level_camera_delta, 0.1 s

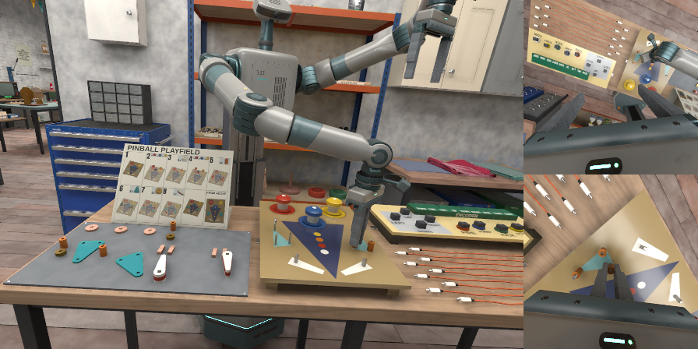R 303 388 661, 0 100 0, -72 0 -69, 15. L 483 -81 839, 0 100 0, -87 0 -49, 128. Base. Camera 452, 2 30 95, 100 -7 0

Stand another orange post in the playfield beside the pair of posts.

R500502500500500500486 L500500500500500500500 B500500500
